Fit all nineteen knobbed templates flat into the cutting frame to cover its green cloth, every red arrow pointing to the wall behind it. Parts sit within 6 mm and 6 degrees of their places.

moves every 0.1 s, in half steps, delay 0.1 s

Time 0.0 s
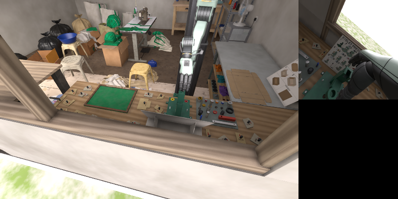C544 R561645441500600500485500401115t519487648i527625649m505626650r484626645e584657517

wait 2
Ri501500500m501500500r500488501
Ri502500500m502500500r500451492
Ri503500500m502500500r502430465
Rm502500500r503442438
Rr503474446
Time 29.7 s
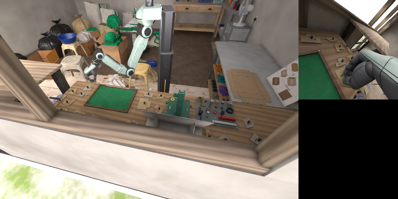C544 R363686508500600500403500475006t519542649i530565650m508568650r487550571e443690551

R500518437500494500500
R499524416500492500500
R502528401500492500500
R502530392498492502500t500507498i501499499m500495498
R501532398498492502500
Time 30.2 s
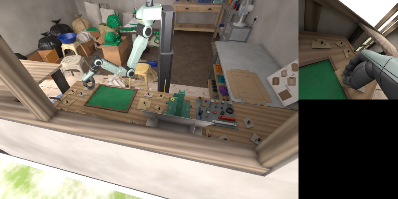C544 R363693487501600501405501469006t519542649i530565650m508568650r487550571e444688544

R502536411498494502500t500508498i500498500r500501499
R502542435498496502500m499494498
R501546464t500507498
R501544486
R501536496
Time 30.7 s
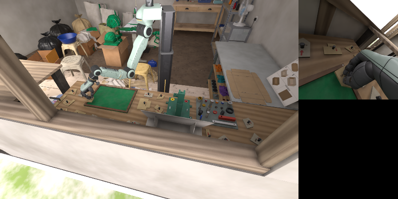C544 R363704469500600501406501465005t520542649i531565650m508568650r487551570e445685537

R500520500t500506498
Rt500505498i500499499m500496497
Rm500496498r500499501
hold
hold
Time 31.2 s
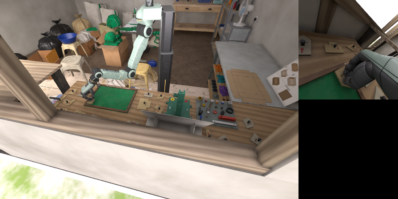C544 R363708469500600500406500465005t520542648i531565650m508568650r487550571e446686538

R498500502496508499500
R498500502494516499500
R498502500496512499500
R500506500
R500508500
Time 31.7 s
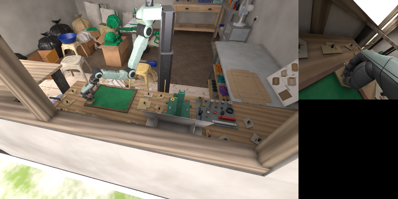C544 R363708469500600497404500472005t520542648i531565650m508568650r487550571e447687538

R500510500
R498508500
R498506500
R496502499
hold
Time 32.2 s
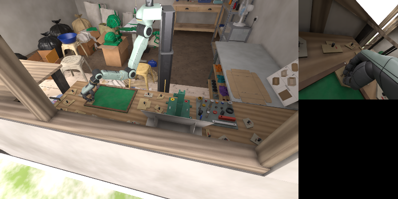C544 R363710469500600497404500472005t520542648i531565650m508568650r487550571e447687538

R498502500
R500504498
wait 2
R500500500
hold
Rt500504499m500497499r500500501
Rt500501500i500499500m500499500
Rt500499500i500501500m500501500r500500499
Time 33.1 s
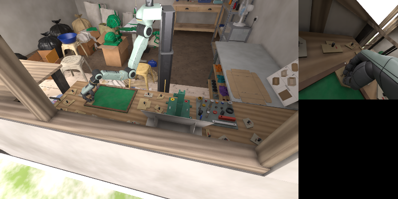C544 R362711468500600497404500472005t520542648i531565650m508568650r487550571e447687538

Rr500500499
Rt500499500i500502500m500501500
Rm500502500
Rt500497500i500503500m500504500
Rm500504500
Rt500498500i500503500m500503500r500500502
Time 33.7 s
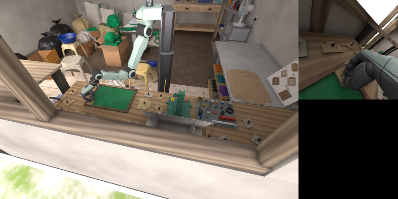C544 R362711468500600497404500472012t520538649i531568650m508571650r487550571e447687538

Rt500501500i500504500r500499505
R500496500t500501500i500504500m500501500r500499505
R500478500502500500500t500497500i500507500m500504500r500499505
R502460498506498501500t500496500m500505500r500499504
R508454491506492501500
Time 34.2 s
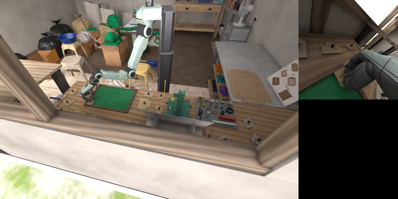C544 R362708468500600498404500472020t520537649i531575649m508576650r487549577e447686538

R518458481502484500500
R535468466500468498500r500500501
R550478452500452498500
R560484440500440500500
R570490432500432500500
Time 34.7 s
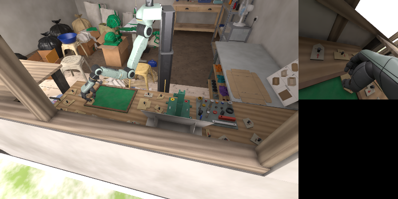C544 R372699460500600500417500445024t520534649i531577650m508578650r487548580e445684534

R572490428498428500500
R570490428498430500500
R567492433498434498500
R562494440498440498500
R550494452498452498500
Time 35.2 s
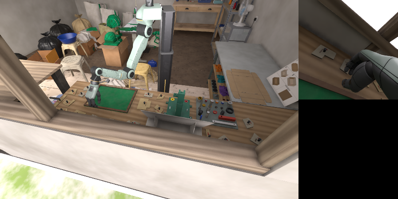C544 R391696441499600500467500405024t520534649i531577650m508578650r487548580e445681528

R535494464498466498500
R520498481498482498500
hold
hold
R500500502500500500500
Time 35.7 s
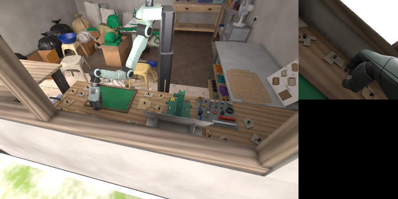C544 R397695434500600500488500401024t520534649i531577650m508578650r487548580e444678524

R500500500 B500500501
B500500509
B500500523
B500500535
R502500498 B500500539
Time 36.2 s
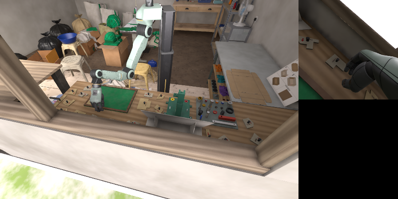C544 R404695429500600500493500400024t520534649i531577650m508578650r487548580e446677522

R502500498 B500500533
B500500518
R495498503
R495498503
hold
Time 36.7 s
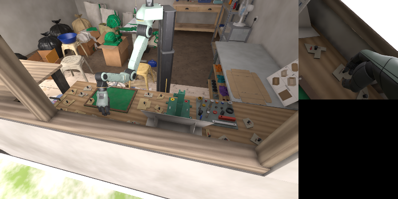C544 R416695422500600500501500400024t520534649i531577650m508578650r487548580e451677517

hold
R504500499500498500500
R518502493500488500500
R535504486500474500500
R559506478500458500500
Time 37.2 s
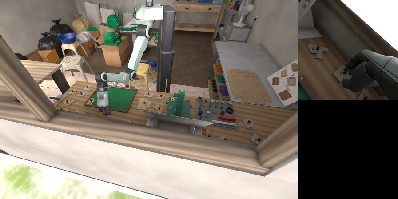C544 R418696421500600500508500400024t520534649i531577650m508578650r487548580e451677516

R577508472500446500500
R590508466500436500500
R596510463500432498500
R599510462500430498500
R596508463500430498500
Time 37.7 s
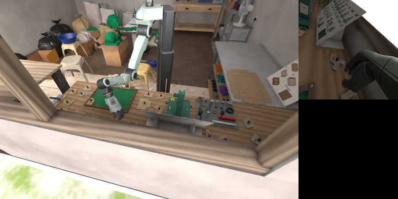C544 R442698412500600501560501420024t520534649i531577650m508578650r487548580e454671507

R587508468498438498500
R575506471498448498500
R555504480500460500500
R537502487500474500500
R520502493498488498500
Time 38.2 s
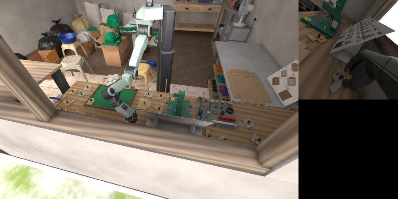C544 R462700404499600501591501460024t520534649i531577650m508579650r487548580e459657493

R504500499498496500500
R498500502500500500500
hold
hold
R500514502t500502500m500498500
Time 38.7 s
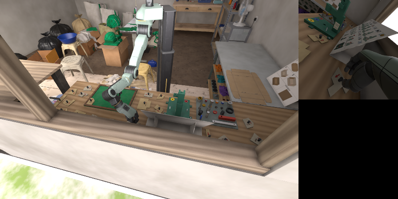C544 R463701404500600500593500463024t520534649i531577650m508579650r487548580e459654491

R500532502m500499499
R500542502t500506499i499498500m500497499r500501498
R500544502t500501500i500498500m500499500r499500500
R500536502t500502499i499500500m500499500
R500524500t500498500i500500501r500500501
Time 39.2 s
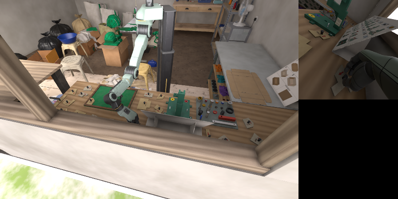C544 R463710404500600501593500463019t520538648i531576650m508576650r486548579e460656492

R500512500
Ri501499500
hold
Rt500502501i500495500m500498501
Rt500503500i500495500m500496500
Rt500504500i500494500m500495500
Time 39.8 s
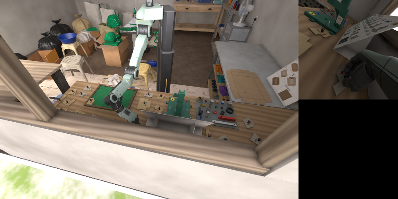C544 R463712404500600500593500462019t520537648i531575650m508576650r487549580e460656492

Rt500505500i500494500m500495500
R500500500i500494500m500495500
Rt499500500i500494500m500495500
Ri500499499m500495500
Rm500495500
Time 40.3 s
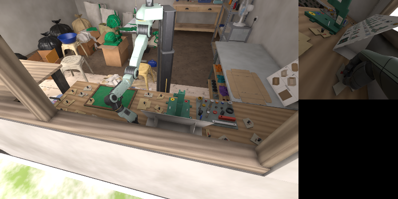C544 R463712404500600500593500462008t520540649i531567651m508568650r487549580e460656492

Rt500504499i499497499m500500499
Rt501508498i499494499m500499498r500500498
Rt501507498m500500499r500500496
Rm500499500
Ri499496499r500500496
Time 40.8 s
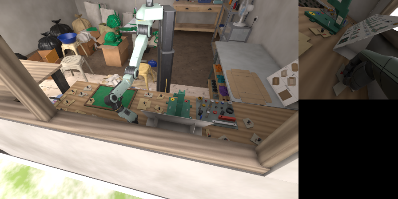C544 R463712404500600500593500462006t519541649i531565650m508566649r487549577e460656492

Rm500498499
hold
R500490500r500501498
R500470500
R498452500r500501498
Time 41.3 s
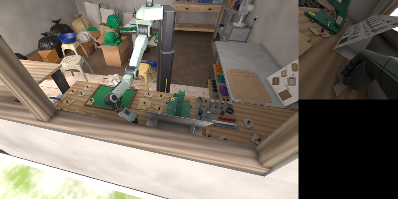C544 R463712404500600500593500462005t519541649i531565651m508566649r487549573e460656492

R498442502500502500500
R485444505500510500500
R465454512500524500500
R444464518500540500500t501507498i499495498r500501499
R424470524500554498500
